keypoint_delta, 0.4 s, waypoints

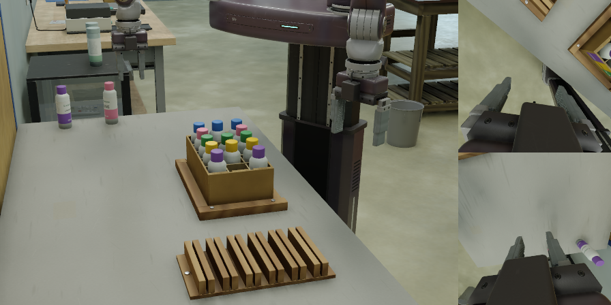R -274 430 1660, 0 100 -2, -97 -1 -25, 47. L 264 429 1181, 0 100 0, -68 0 74, 94. Base. Camera 625, 0 37 93, 100 0 0

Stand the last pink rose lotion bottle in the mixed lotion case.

R425504628498501502498501502 L500500500500500499500499499 B500500500
